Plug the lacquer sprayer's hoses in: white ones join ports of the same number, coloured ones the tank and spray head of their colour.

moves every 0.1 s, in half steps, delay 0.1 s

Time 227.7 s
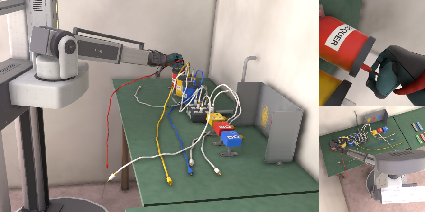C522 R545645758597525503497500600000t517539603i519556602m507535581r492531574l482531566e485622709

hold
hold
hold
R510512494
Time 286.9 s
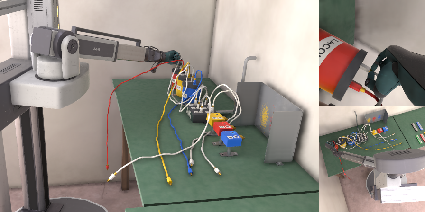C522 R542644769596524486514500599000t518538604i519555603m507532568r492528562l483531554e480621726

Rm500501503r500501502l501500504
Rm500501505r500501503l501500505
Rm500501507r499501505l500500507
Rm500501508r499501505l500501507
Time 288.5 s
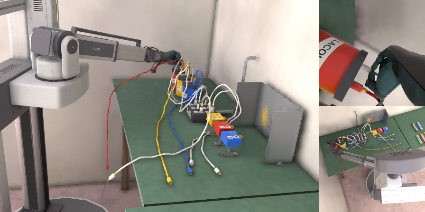C522 R542645769596524486514499599000t517536604i519559603m506535584r492531576l482532567e480622726

R469494500t500492501i498510502m500501503l500501502
R434484507t500496500
R414462510i500502501r500500501l500500502
R417440505i500499500
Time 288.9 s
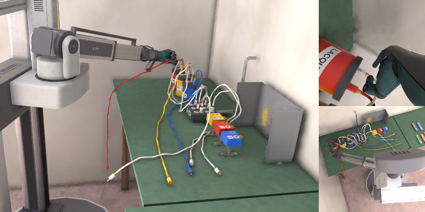C522 R530641770596524487514499599008t517528604i518568605m506536587r492531578l482533569e469618726

R444422478507506504500
R476420445514512507500
R500444411521518513500
R516476385525524517500
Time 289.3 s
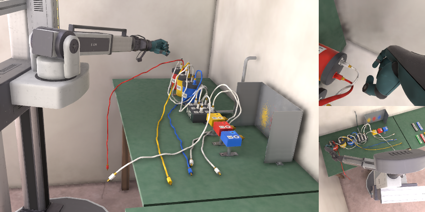C522 R522626759593531482522491597008t517528604i518567605m506536587r492531578l482532570e461605718

R523498375528528521500
R525508376529532522500
R525512376529536522500
R525514376530538520500
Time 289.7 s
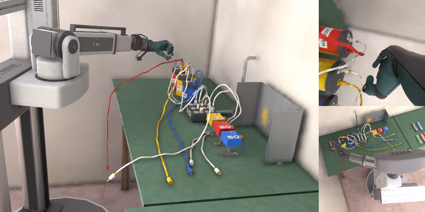C522 R526628733582550471545476586008t517528604i518567605m506536587r492531578l482532570e463601699

R524516373535540520500
R520516371537542521500
R519514373535544520500
R519516373536548518500
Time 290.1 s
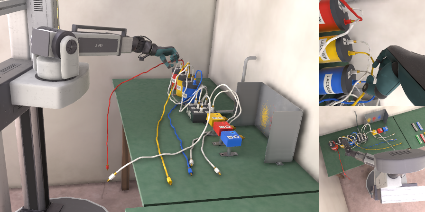C522 R530632705563570465572466560008t517528604i518567605m506536587r492531578l482532570e466599682

R520518371539552515500
R520518371542556514500
R523518370542560514500
R526520368543564513500
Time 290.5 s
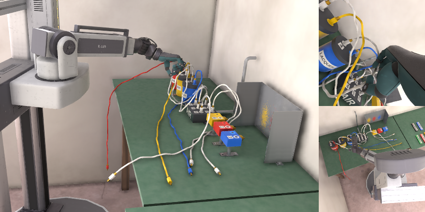C522 R533636678540586469592463515008t517528604i518567605m506536587r492531578l482532570e471597667

R528522369542566510500
R525522369539568506500
R522522368538570504500
R519520369535570502500
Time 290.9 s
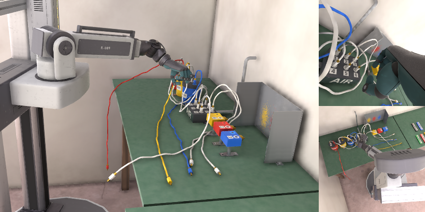C522 R537641651523596482587472460008t517528604i518567605m506536587r492531578l482532570e480596652

R514520366533572501500
R509520366531572500500
R505518366527572500500
R502518367523572498500
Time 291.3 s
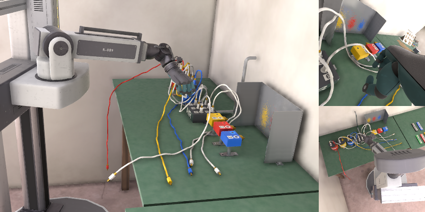C522 R538645623517599496554488417008t517528604i518567605m506536587r492531578l482532570e490596635

R498518367521572497500
R493516367521572497500
R488516368518570496500
R484516367515572496500
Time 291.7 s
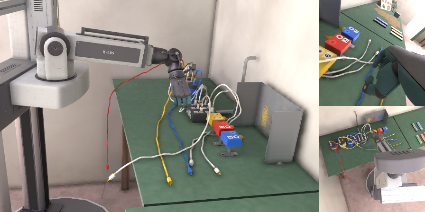C522 R536649595519598503504503400008t517528604i518567605m506536587r492531578l482532570e498596615

R478516370513570496500
R472514374513568497500
R467514374510568498500
R463516374510570498500
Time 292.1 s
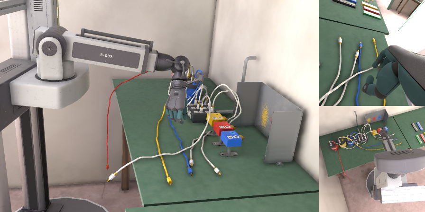C522 R530652569524597503455513412008t517528604i518567605m506536587r492531578l482532570e503596593

R463518374510570498500
R466518376507568499500
R472524374505566503500
R477530376504562504500
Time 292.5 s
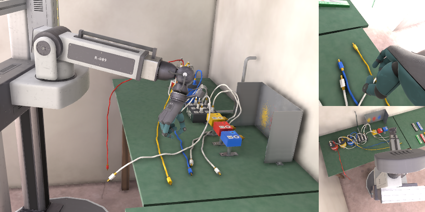C522 R522656542525597497419519445008t517528604i518567605m506536587r492531578l482532570e506598567

R485540392504554506500
R491548415505542507500
R498554441504530509500
R504552466502518510500
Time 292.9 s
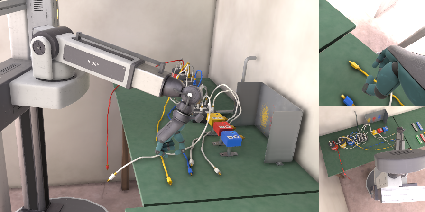C522 R519665524518598494404516475008t517528604i518567605m506536587r492531578l482532570e513607546

R505532485
R502510496501502503500
R500500500
hold
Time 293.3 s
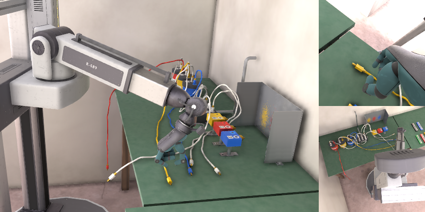C522 R519670522515599494403514479008t517528604i518567605m506536587r492531578l482532570e516610543

R502504496
R498518486
R494534472500502500500
R495544475
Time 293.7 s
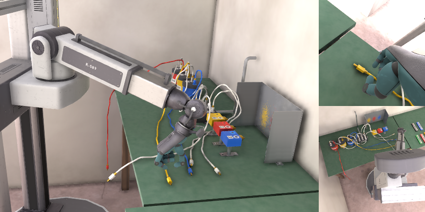C522 R519673519515599494403514479008t517528604i518567605m506536587r492531578l482532570e515614541

R496546485500502500500
R499536493
R501524498
R503512499
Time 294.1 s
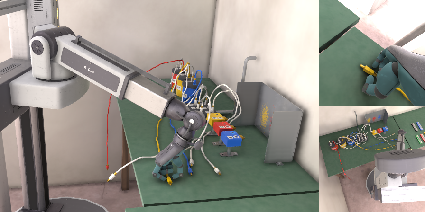C522 R518681517515599494403514480008t517528604i518567605m506536587r492531578l482532570e515620539

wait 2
Rt500503500i500498501
Rt500505500i500497501
Ri500496501
Rt500503500i500496500
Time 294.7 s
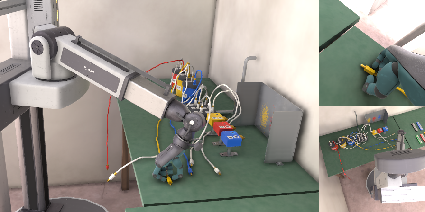C522 R518681517515599494403514480003t517531604i518564604m506536587r492531578l482532570e516621539

Rt500502500i500496500
Rt500502500i500496500
Rt500499499i500500501
Rt501501498i501498499m500500499r500500498l501500500
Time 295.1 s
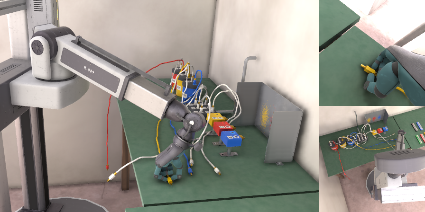C522 R518681517515599494403514480000t517534604i519560604m506536587r492531578l482532570e516621539

Rt501505497i501495497m500498496r500499496l501499496
Rt501507497i501493496l502499496
R500496500m500498496r500499496l502499496
R500488500t500508497i501492496m500498496r500499496l502500496
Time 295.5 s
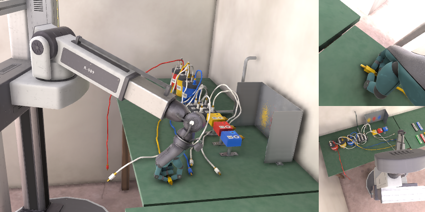C522 R518682517515599494403514480000t518535603i519558603m506534583r492530575l483531566e516620539

R500480500m500498496r500499496l501499496
R503476499t500508496i501493497m500499496r500499496l501499496
R503472499m501499496r500499496l500499496
R500470500m501499496r500499496
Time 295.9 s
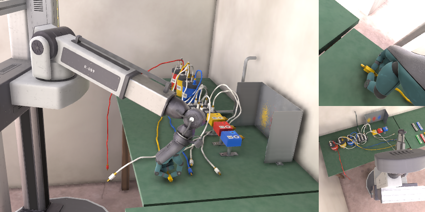C522 R518677517515599494403514480000t518536604i519557603m506533579r492529571l484530561e515616539

R500474500t501508495m500499496r500499496l500500498
R501486498m500499496r500499496l500501498
hold
Rm500500497r500500497l500501499
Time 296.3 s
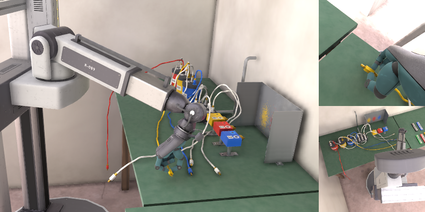C522 R518673517515599494403514480000t518536605i519557603m507531574r492528567l483530558e515613539

hold
hold
Rm500501498r500501498
R502502501
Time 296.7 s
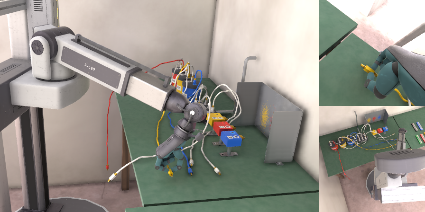C522 R518673517515599494403514480000t518536605i519557603m507532571r492528565l483531557e515613539

hold
R500502500
hold
hold
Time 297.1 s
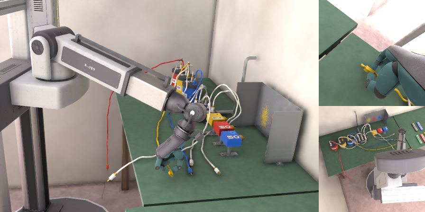C522 R518673517515599494403514480000t518536605i519557603m507532570r492529564l483531557e515613539

hold
hold
R501460503503506486500t500510493i502492495
R501422507507512468500t501515490i503487492m500500501l501500501
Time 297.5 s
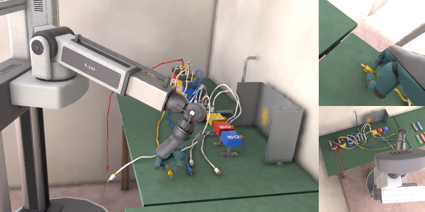C522 R518672517516599494403515481000t518536605i519557603m507532570r492529564l483531557e513610539

R507402526513514457500t501516489i503486491
R518402545520514452500t502517488i503485490r499500498
R527410558524514447500m500500499
R535418569529514447500
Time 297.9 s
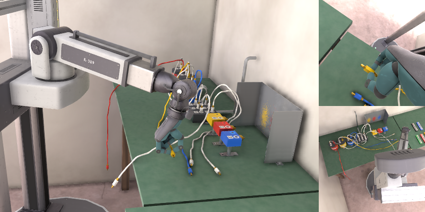C522 R523649526552586503414552497000t518536605i519557603m507532570r492529564l483531557e499589541

R545434574533512452500
R555448582540512453500
R561464584544512457500
R565474589548512462500
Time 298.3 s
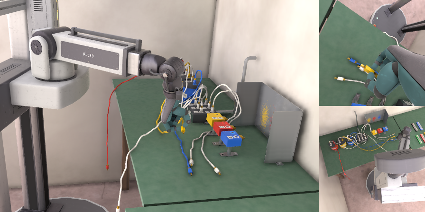C522 R533637542575564514434573518000t518536605i519557603m507532570r492529564l483531557e491583545

R561484591552512468500
R556492598555512472500
R552496600556512477500
R551498604559512481500
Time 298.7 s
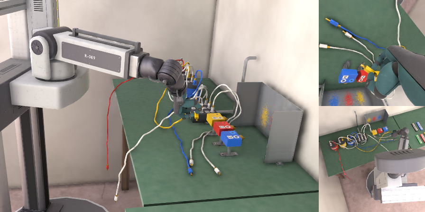C522 R546632563589538525455572552000t518536605i519557603m507532570r492529564l483531557e492590550

R549498607559512485500
R547498611559510489500
R544498616559508494500
R543498616555508498500t502517487i503486491
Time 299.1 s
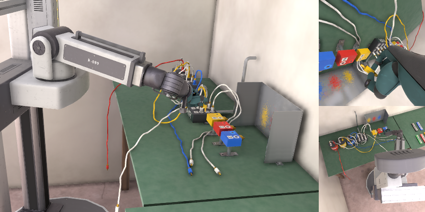C522 R556631587594518528467547582000t518536605i519557603m507532570r492529564l483531557e496602561

R546500613551506501500
R552506607547504504500
R554526588541502507500
R553544565533502510500
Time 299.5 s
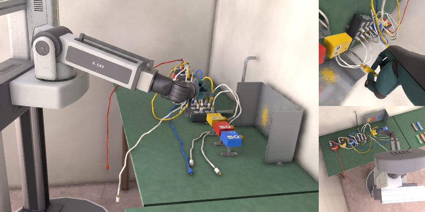C522 R566631610595510528471514595000t518537605i519557604m507532570r492529564l483531557e505613575

R543552539521502508500
R531552518509502505500
R517534506
hold
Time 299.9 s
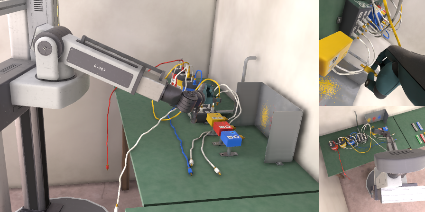C522 R574641618595511528472500596000t518537605i519557604m507532570r492529564l483531557e512623579

hold
R501500498
hold
hold
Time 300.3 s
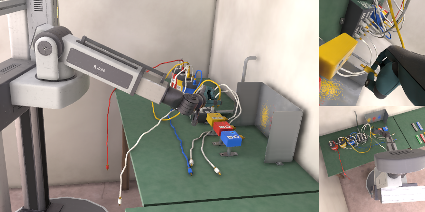C522 R574641618595511528472500596000t518537605i519557604m507532570r492529564l483531557e512623579

hold
hold
hold
hold
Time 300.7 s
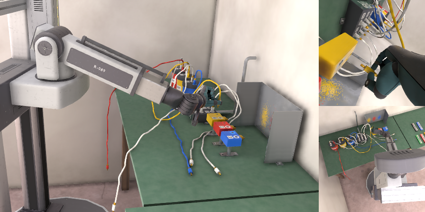C522 R574641618595511528472500596000t518537605i519557604m507532570r492529564l483531557e512623579

hold
hold
hold
hold
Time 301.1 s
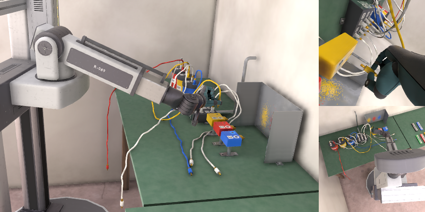C522 R574641618595511528472500596000t518537605i519557604m507532570r492529564l483531557e512623579

hold
hold
hold
hold
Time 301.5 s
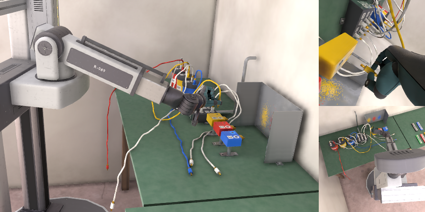C522 R574641618595511528472500596000t518537605i519557604m507532570r492529564l483531557e512623579

hold
R504512500
R506524501
R504526500t502517486i503486492
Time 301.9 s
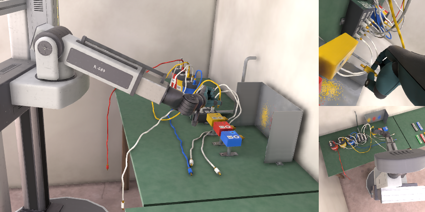C522 R575643618595511528472500596000t518537605i519557604m507532570r492529564l483531557e513625579

R501522498
R499518497
R501516498
R501512498
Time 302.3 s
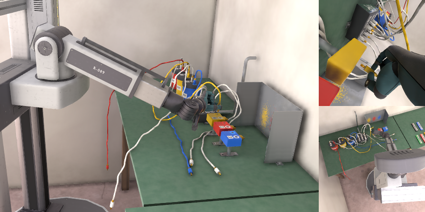C522 R575647618595510528472500596000t518537605i519557604m507532570r492529564l483531557e513629579

R500510500
R499508497
R499508497
R499508497
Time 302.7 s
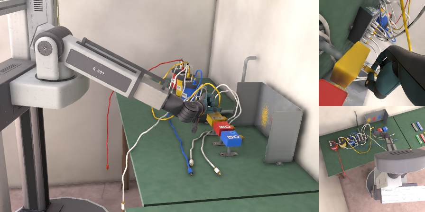C522 R575650618595511528472500596000t518537605i519557604m507532570r492529564l483531557e513630579

R499506497
R499504497
R501504498
hold
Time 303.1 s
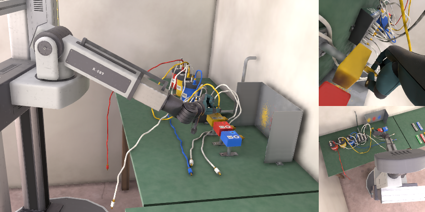C522 R574650618595511528472500596000t517537605i519557604m507532570r492529564l483531557e513631579

hold
hold
hold
hold
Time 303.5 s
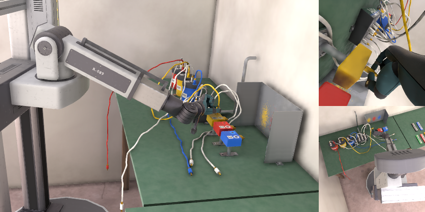C522 R574650618595511528472500596000t517537605i519557604m507532570r492529564l483531557e513631579

hold
hold
hold
hold
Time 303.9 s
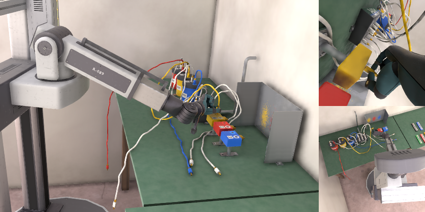C522 R574651618595511528472500596000t517537605i519557604m507532570r492529564l483531557e513631579

hold
hold
hold
hold
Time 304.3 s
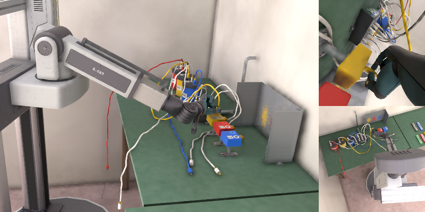C522 R574651618595511528472500596000t517537605i519557604m507532570r492529564l483531557e513631579

hold
hold
hold
hold
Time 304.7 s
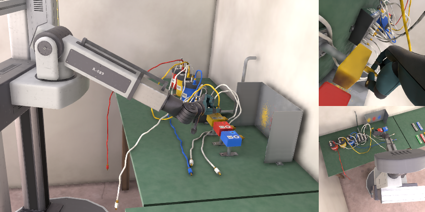C522 R574651618595511528472500596000t517537605i519557604m507532570r492529564l483531557e513631579

hold
hold
hold
hold
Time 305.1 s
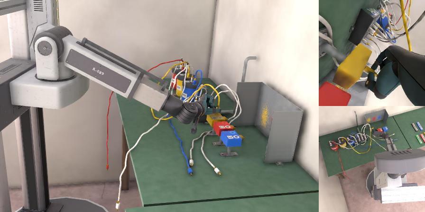C522 R574651618595511528472500596000t517537605i519557604m507532570r492529564l483531557e513631579

hold
hold
hold
hold
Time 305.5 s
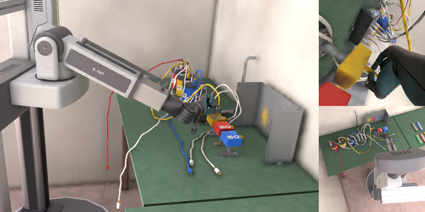C522 R574651618595511528472500596000t517537605i519557604m507532570r492529564l483531557e513631579

hold
hold
hold
hold
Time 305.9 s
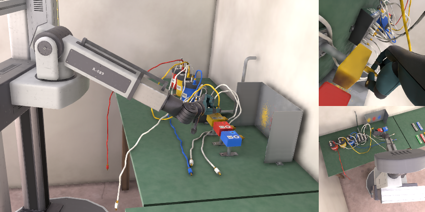C522 R574651618595511528472500596000t517537605i519557604m507532570r492529564l483531557e513631579

hold
hold
R501504498t504524477i505479484m500500501r500500499
R502506496t505530468i507474475
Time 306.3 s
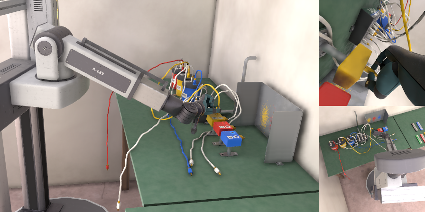C522 R574651618595511528472500596000t517537605i519557604m507532570r492529564l483531557e512631579

R503510495t505530467i507473474l500500501
R504514496t506531467
R505516494r500500498
R508516493
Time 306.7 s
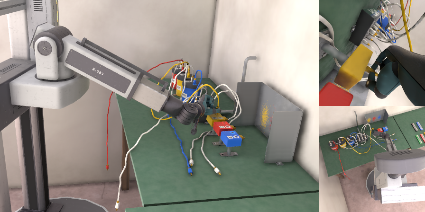C522 R574652617595511528472500596000t516538604i519558604m507532570r492529564l483531557e513632579

R507518495
R507522495t507530472i508471471m500500499l501500500
R507524495
R507524495
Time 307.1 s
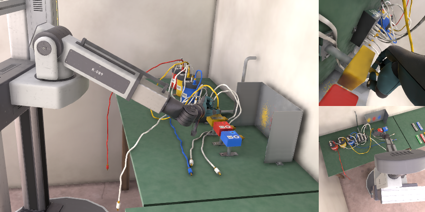C522 R574653617595511528471500596000t513540604i519560603m507532570r492529564l483531557e513634579

hold
hold
hold
hold
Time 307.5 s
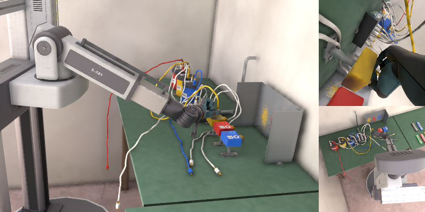C522 R575655617595511528472499596000t512541604i519560603m507532570r492529564l483531557e514635578

hold
hold
R504506497t510526474i508470473
R502500496t509523478i507472477l501500499
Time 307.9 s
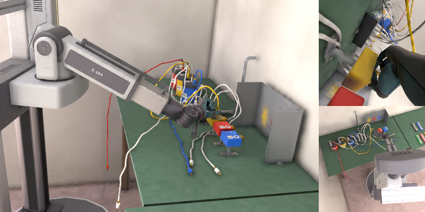C522 R575655617595511528472499596000t512541604i519560603m507532570r492529564l483531557e513634578

R503488499t508520482i506475481m500499499r500500498l500500498
R504478500t507516486i505478486m500499498r500499497
R506474501t504513490i503483490m500499498l500500498
R508472502t500509493i502489494l501500499
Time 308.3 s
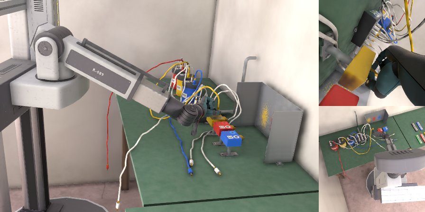C522 R575652617595511528472500596000t520538605i519558603m507531568r493528561l483531554e513632579

R508476502t498506495i501492496l501500500
Rt498506496i501493497m500501501r499501501l501500501
R505496498t500504497i501496499m500501502l501500502
Rt499503498m500501503r499501502l501500504
